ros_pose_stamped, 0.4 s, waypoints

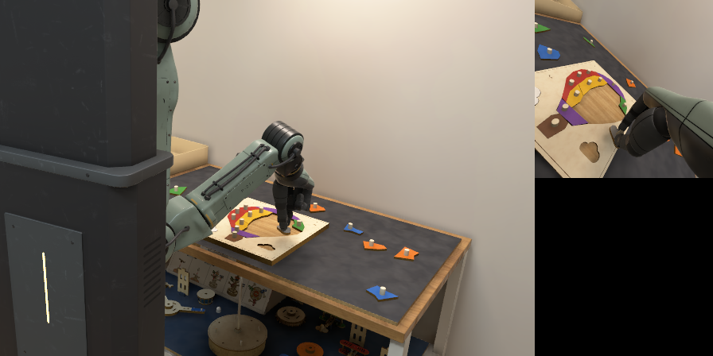R 443 -141 84, 0 -1 -100, 100 -3 0, 0, tips 19 42 148, 22 69 150, 8 54 78, -13 50 69. Base. Camera -655 -477 579, 89 32 -32, 36 -93 8
pose: {position: {x: 0.4432, y: -0.1405, z: 0.0842}, orientation: {x: 0.717, y: 0.697, z: -0.001, w: 0.004}}
gripper: {position: 0.0000}
thumb: {thumb_x: 0.0194, thumb_y: 0.0423, thumb_z: 0.1482}
index: {index_x: 0.0216, index_y: 0.0688, index_z: 0.1500}
middle: {middle_x: 0.0082, middle_y: 0.0535, middle_z: 0.0780}
ring: {ring_x: -0.0133, ring_y: 0.0504, ring_z: 0.0695}
base: {forward: 0.0000, left: 0.0000, turn_left: 0.000}

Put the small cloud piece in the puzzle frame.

pose: {position: {x: 0.4121, y: -0.1149, z: 0.0748}, orientation: {x: 0.547, y: 0.837, z: -0.002, w: 0.001}}
gripper: {position: 0.0001}
thumb: {thumb_x: 0.0199, thumb_y: 0.0476, thumb_z: 0.1470}
index: {index_x: 0.0223, index_y: 0.0638, index_z: 0.1484}
middle: {middle_x: 0.0082, middle_y: 0.0529, middle_z: 0.0783}
ring: {ring_x: -0.0133, ring_y: 0.0505, ring_z: 0.0694}
